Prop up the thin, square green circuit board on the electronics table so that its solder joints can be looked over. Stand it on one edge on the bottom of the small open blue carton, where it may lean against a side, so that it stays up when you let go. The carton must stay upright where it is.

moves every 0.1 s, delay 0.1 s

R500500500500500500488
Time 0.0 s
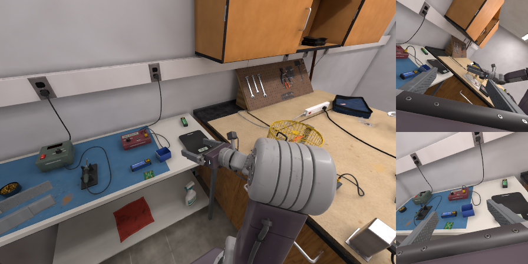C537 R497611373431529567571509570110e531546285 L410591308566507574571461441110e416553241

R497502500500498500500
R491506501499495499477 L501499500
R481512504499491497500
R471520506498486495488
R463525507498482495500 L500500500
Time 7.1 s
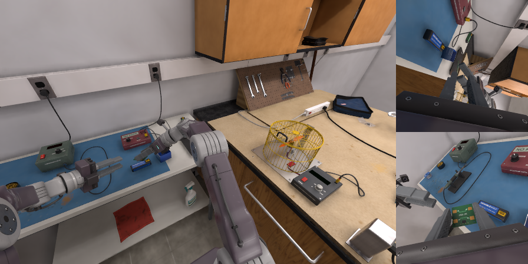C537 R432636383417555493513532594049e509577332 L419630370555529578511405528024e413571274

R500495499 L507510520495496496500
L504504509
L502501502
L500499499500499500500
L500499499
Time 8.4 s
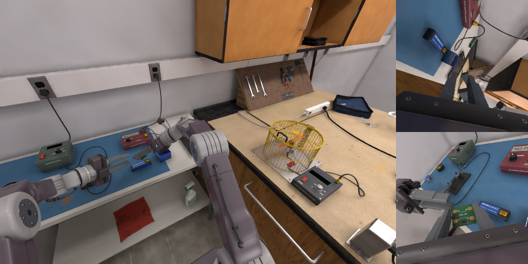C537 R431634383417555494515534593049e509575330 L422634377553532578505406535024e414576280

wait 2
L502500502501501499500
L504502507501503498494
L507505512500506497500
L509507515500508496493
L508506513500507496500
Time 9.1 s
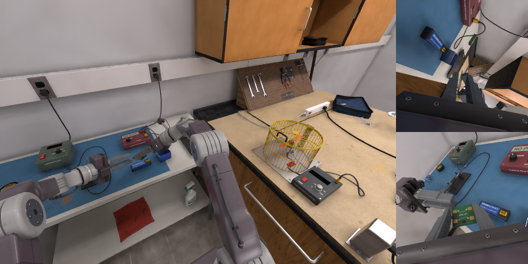C537 R431634383417555494515534593049e509575331 L424635381559530575504406534013e412585285

L505504509500505497500
hold
hold
hold
L501499499500500500487
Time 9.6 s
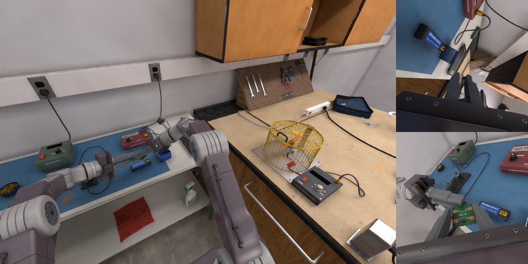C537 R432634383417555494515534593049e509575330 L425637385565528571503406534013e412591287

hold
hold
hold
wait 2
R500499499500501500515
hold
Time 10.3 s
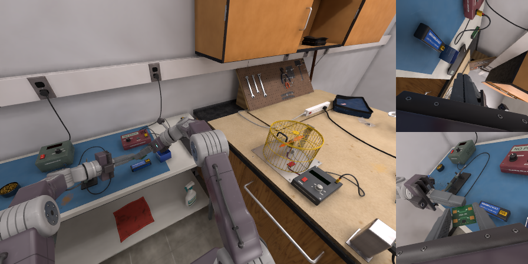C537 R432634383417555494515534593049e509575330 L425637385565528571502406534000e412591287

hold
hold
hold
hold
R503498499
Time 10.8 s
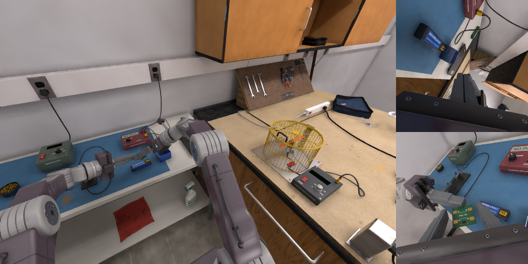C537 R431634383417555494516534593064e509575330 L425637385565528571503406534000e412591287

R506497499
R516496502502501500500 L501499500501499502500
R530495507505503500500 L503499503503499505500
R542497511507505500500 L507499507506500510500
R548503515509506499500 L511500512510500516500
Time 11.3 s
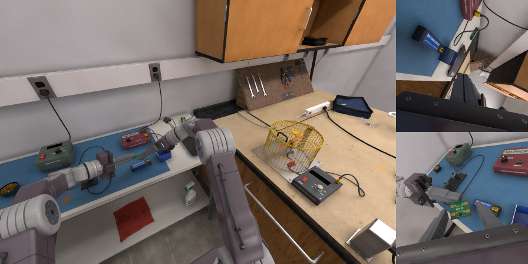C537 R443633386416555501520529594064e515570328 L427637387562529573509405530000e413589288

R548508517510507498500 L514500516512499521500
R546510518511508498500 L514500518512499523500
R544512517511508497500 L514500518511500524500
R542512516510508497500 L513500518510501525500
R538511514509507497500 L513500518509501525500
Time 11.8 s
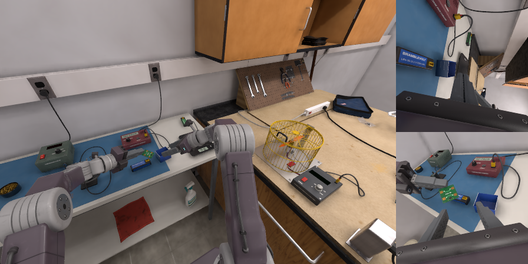C537 R464638395419555521532511594064e523567326 L433638395550536579544411513000e420585289

R532508512507506496500 L513500518508501525500
R523506509505505497500 L514500518508502525500
R515503505504503498500 L513500517507503525500
R508502502 L513501517505503525500
L513501517504503525500
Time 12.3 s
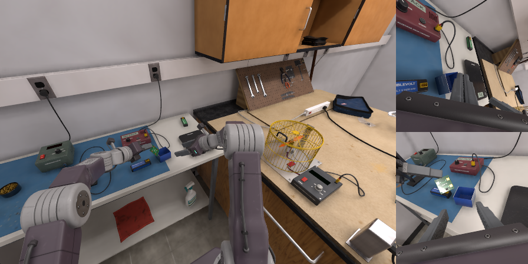C537 R478642400424556534540500591064e529566326 L441639407534546582582443498000e432584293

R500499499 L513501517504504524500
L513501517504504523500
L512503515503504521500
L511505512502504518500
L507505508501503513500
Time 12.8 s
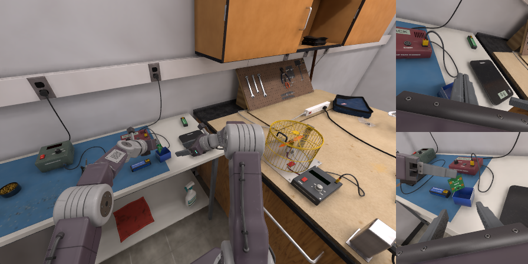C537 R478642401424556533540500591064e529566326 L447641416520553583597480489000e440591297

L503504503
L500502500500500502500
hold
hold
hold
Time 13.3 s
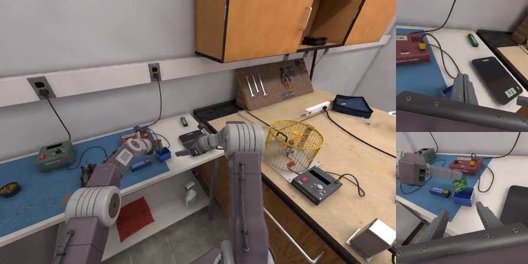C537 R478642400424556533540500591064e529566326 L448642417518554582598486488000e441593298

hold
L499499498
R499499498 L498499497
hold
hold
R499498499
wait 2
L500502498
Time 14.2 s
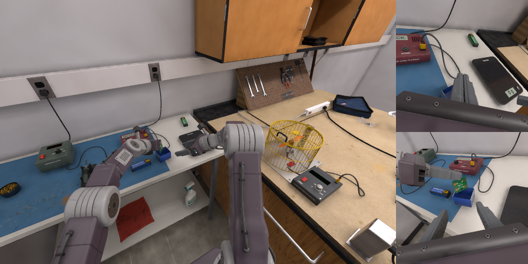C537 R478642400424556533540500591064e529566326 L448642417518554582598486488000e441593298

L499506498
L499513498
L498518498
L498519498
L498517498
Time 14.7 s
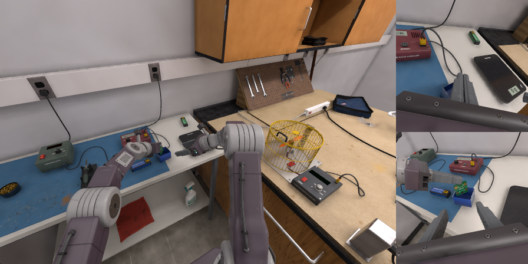C537 R478642400424556533540500591064e529566326 L448647417518554582598486488000e441595299

L499514498
L499511498
L500507498
L500504498
hold
